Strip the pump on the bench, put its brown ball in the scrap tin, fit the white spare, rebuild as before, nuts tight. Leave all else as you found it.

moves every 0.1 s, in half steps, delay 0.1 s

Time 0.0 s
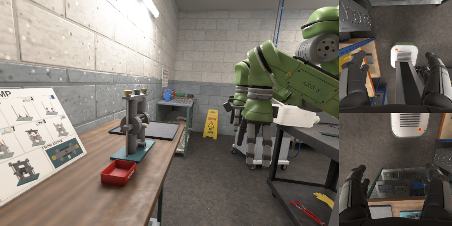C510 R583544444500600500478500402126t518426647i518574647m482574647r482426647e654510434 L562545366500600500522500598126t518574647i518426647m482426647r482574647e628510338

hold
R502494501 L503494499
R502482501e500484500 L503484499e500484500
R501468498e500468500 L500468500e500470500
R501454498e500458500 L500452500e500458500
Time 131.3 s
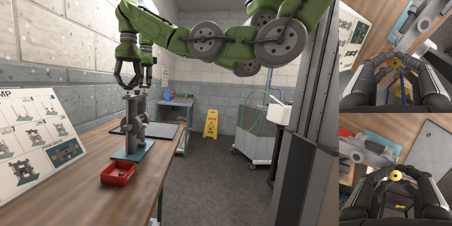C510 R471505457500600500474500597002t519493646i518511645m482507645r482492645e546463454 L462506411500600500591500542001t518508646i518491646m482489646r482508646e528471379

hold
hold
L505500498
R502500496
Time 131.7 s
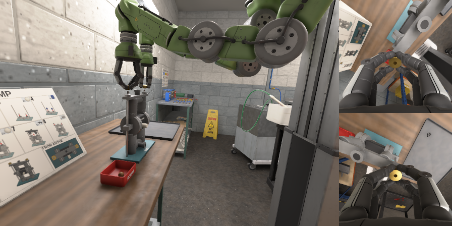C510 R471505457500600500474500597002t519493646i518511645m482507645r482492645e546463454 L462505410500600500591500542001t518508646i518491646m482489646r482508646e528471379

R502504496 L505502498
R503506497 L504504500
R503506499 L504508500
R503506499 L503508499
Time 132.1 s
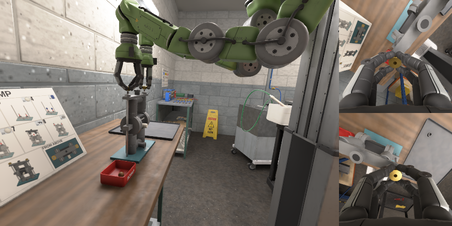C510 R471507457500600500474500597002t519493646i518511645m482507645r482492645e546463453 L463506411500600500591500542001t518508646i518491646m482489646r482508646e528472379

R503508499 L503508497
R503508499 L503508497
R503506499 Li501509496m501507497r501491496
L503502499
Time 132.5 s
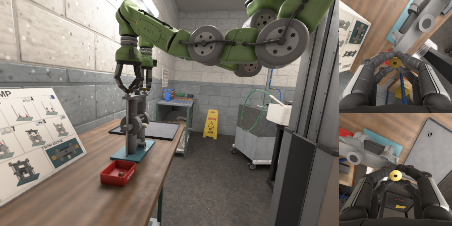C510 R471509457500600500474500597002t519493646i518510645m482507645r482492645e546465453 L463508410499600500591501542000t518508646i518491646m482489645r482508646e528474379

hold
hold
R503500499500516500500t499506497i500492497m500492497r500506497 L503500497500516500500i501511495m501509497r501491496
R503500499500536500500t499507497i500491496m500491496r500507497 L503500497500536500500t500494498i501512495r501489496
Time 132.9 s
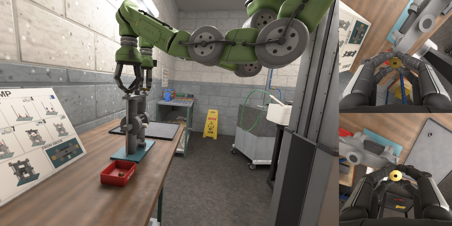C510 R471509457499600500475500597002t519493646i518510645m482507645r482492645e546465453 L463509410499600500591500541000t518508646i518491646m482489645r482508645e528474379

R503500499500566500500i500490496r500507497 L503500497501566498500m501510496r501489495
R503500499501594498500 L503500499498594499500i501513495m501509496r501489495
R503500499501608498500m500491496 L503500499500608500500t499494498i501512495m501509496r501489495
R503500499500610500500 L503500499500610500500t499495498i501511496m501507498r501490496
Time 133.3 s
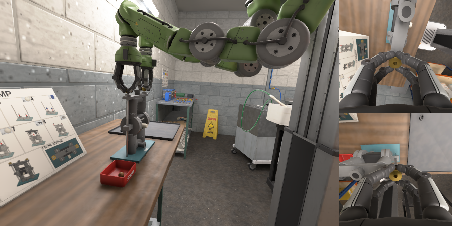C510 R471509457500600500536500593001t519493646i518510645m482507645r482492644e545468453 L463509410500600500598500480000t519507646i518492646m482490645r482508645e529471379

R503500499500612500500 L503500499500612500500t499496498i501509496m501506498r501491496
R502500501500612500500 L503500499500610500500t499497499i501508497m501504499r501493497
R502500501500612500500 L503502499500610500500t499498499i501506498m501503499r501495498
R503500499500610500500 L503500499500610500500i501505498m501502499r501496498
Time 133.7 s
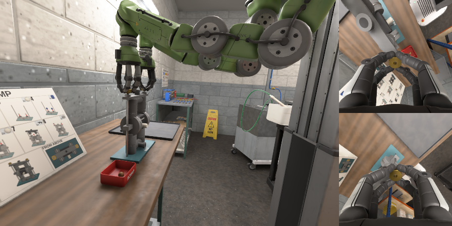C510 R471509457500600500592500538001t519493646i518509645m482507645r482492644e544473454 L463509410500600500554500416000t518508646i518491646m482490646r482508646e530467378

R503500499500610500500 L503500499500612500500t500499499i501504498m501501499r501496498
R504500502500610500500 L502502501500612500500i501504499m501501500r501496499
R504500502500610500500 L503500499500610500500t500497499i501507497m501504499r501494498
R504500500501610498500 L503500499500610500500t499494497i501511495m501508497r501489495
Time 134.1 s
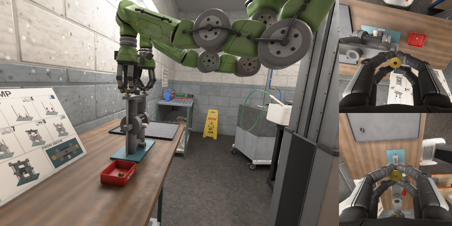C510 R471509457499600500596501470001t519493646i518509645m482507645r482492644e543474454 L462509410500600500487500401001t519508646i518491646m482489646r482509646e531464378

R504500500500610500500 L504502500499610502500t499493497i501513494m501510496r501488494e499494502
R504500500500610500500 L504500500499610502500i501512495m501509497r501489495e497502501
R504500500498610499500 L504500500500610500500i501512495m501509497r501489496e495504502
R504500500498612499500 L504500500500612500500i501512495m501509497r501488495
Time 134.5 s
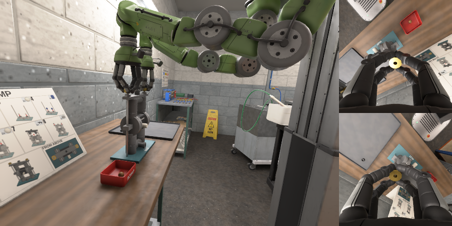C510 R471509457500600500546501411001t519493646i518509645m482507645r482492644e543474453 L462509410500600500421500439000t519507646i518492645m482491645r482508645e531462377

R504500500500612500500e497498501 L504500500500612500500i501512495m501508497r501488495e495502502
R504500500500610500500e497496501 L504500500500612500500i501511495m501507497r501489495e495508502
R504500500500610500500 L504500500500610500500t499495498i501510496m501506498r501490496
R504500500500610500500 L504500500500610500500i501509496m501505498r501491496
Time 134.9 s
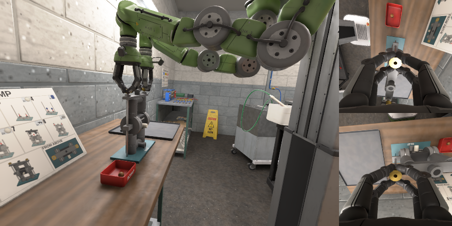C510 R470509457500600500460500408001t519493646i518509645m482507645r482492644e543474454 L462509410500600500403500524000t519507646i518492645m482491645r482508646e531462377

R504500500500612500500 L504500500500610500500i501508496m501505498r501491496
R504500500500612500500e506472501 L504500500500612500500t499496498i501508497m501504498r501492496e495510502
R505500498499612502500 L504500500500612500500t499496499i501507498m501503499r501492497e495520502
R505500498499610502500e502500501 L504500500502610501500i501507497m501504499r501492497e495516502
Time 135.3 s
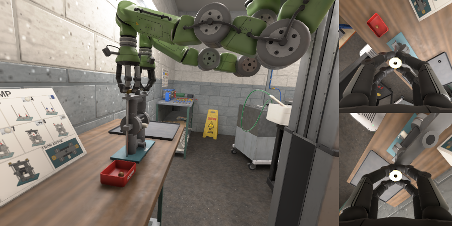C510 R471509457501600500410501456001t519493646i518509645m482507645r482493644e543472454 L462509410501600500441501581000t519508646i518492646m482490646r482508646e531461377

R505500498500610500500 L505500498500610500500i501509496m501505498r501491496
R503500499500612500500 L503502499500612500500i501507497m501504498r501493497
R503498499500610500500e500490500 L504500500500610500500t499498499i501505498m502502499r501495498e495506502
R503498499500608500500e504480500 L503500497500608500500i501504499m501500500r501496499e495518502
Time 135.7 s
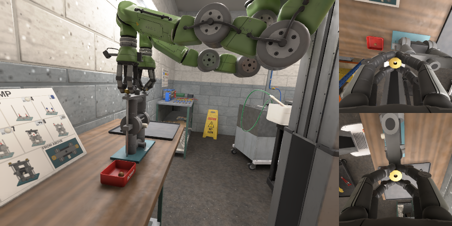C510 R471509457500600500406500533001t519493646i518510645m482507645r482493644e543473454 L462509410500600500517500599000t518507646i518492646m482490646r482508646e531461377

R503500499500596500500 L503502497500594500500t500499499i501503499m501500500r501497499
R503500499502576501500 L503502497500576500500i501503499m501500500r501497499
R503500499502544501500 L503500497500544500500i501504499m501501500r501497499
Lt499497499i501507497m501504499r501494498
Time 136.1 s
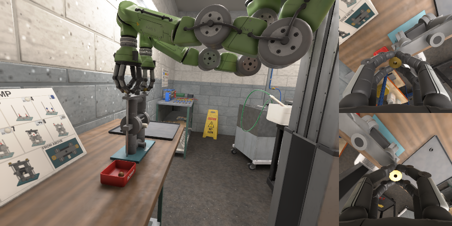C510 R471509457500600500443500582001t519493646i518510645m482507645r482493644e544472454 L463509410500600500571500571001t519508646i518491646m482489646r482509646e531462378

Lt499495498i501510495m501507497r501491496
Li501509496m501506497r501491496
Lt499497499i501506498m501504499r501494498
R503500499500498500500t499502498i500495498m500496498r500503499 Lt500499500i500502500m500501500r500498500
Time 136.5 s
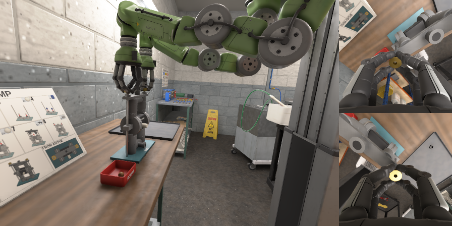C510 R471509457500600500445500584001t519493646i518510645m482507645r482493644e544473454 L462509410500600500573500568000t519507646i518492646m482490645r482508646e531461377

R503500499500496500500t499495500i500503500m500505500r500495501 L503500499500496500500t500501500i500499500m500499500r500501500
R503500499500490500500t499490501i500508502m500511502r500490502 L503502499500490500500t500502500i500499500m500498500r500502500
R503500499500480500500t499489501i500509502m500512502r500489502 L503502497500480500500t500502500i500498500m500498500r500502500
R503498499500456500500t499491501i500508502m500510502 L503500497500456500500t500503500i500497500m500497500r500503500
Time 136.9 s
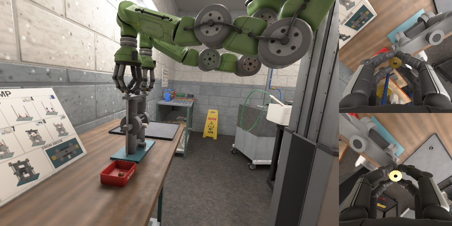C510 R471509457500600500441500581012t519486646i518514646m482513646r482487646e544473454 L462509410500600500570500571003t519509646i518491646m482488646r482509646e531461378

R503496499500430500500t500497501i500503501m500504501r500496501 L503500499500430500500t500507500i500493500m500494500r500507500
R503496499500406500500m500501500r500499500 L503500499500406500500t499510500i500490500m500492500r500510500
R503496499500392500500t500501500i500499500m500499500 L503498497500392500500t499507500i500490501m500494501r500510501
R503498497500386500500 L503496497500384500500t500503501i500495501m500498501r500504501
